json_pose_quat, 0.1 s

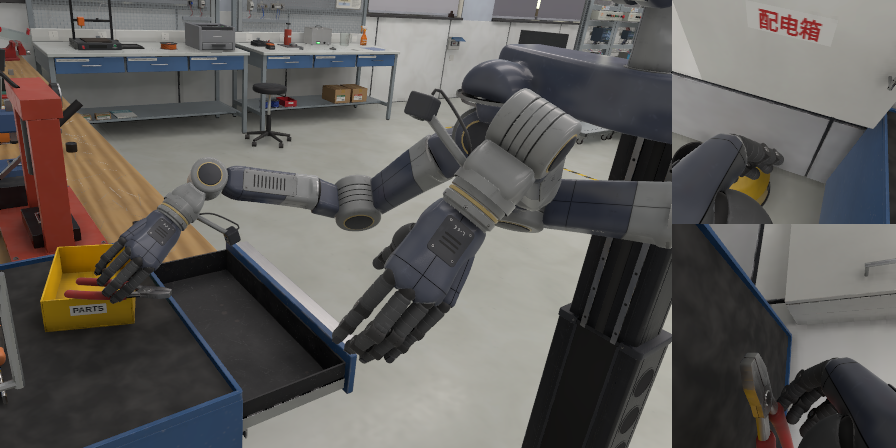R 637 -474 218, 57 -33 -75, 56 83 7, 41, tips 14 18 124, 22 76 125, 5 73 126, -12 66 122, -27 68 109. L 498 -4 417, 14 -60 -79, -79 -55 27, 96, tips 15 12 123, 21 -106 124, 4 -106 125, -13 -107 122, -28 -104 102. Camera 837 382 729, -55 -73 -41, -82 57 8
{"right": {"position": [0.637, -0.474, 0.218], "rotation": [0.346, 0.285, 0.891, -0.074], "gripper": 0.041, "thumb": [0.014, 0.018, 0.124], "index": [0.022, 0.076, 0.125], "middle": [0.005, 0.073, 0.126], "ring": [-0.012, 0.066, 0.122], "little": [-0.027, 0.068, 0.109]}, "left": {"position": [0.498, -0.004, 0.417], "rotation": [0.254, 0.856, -0.402, 0.201], "gripper": 0.096, "thumb": [0.015, 0.012, 0.123], "index": [0.021, -0.106, 0.124], "middle": [0.004, -0.106, 0.125], "ring": [-0.013, -0.107, 0.122], "little": [-0.028, -0.104, 0.102]}}

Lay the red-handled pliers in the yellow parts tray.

{"right": {"position": [0.641, -0.499, 0.216], "rotation": [0.339, 0.354, 0.866, -0.100], "gripper": 0.026, "thumb": [0.018, 0.053, 0.113], "index": [0.021, 0.054, 0.120], "middle": [0.005, 0.058, 0.121]}}
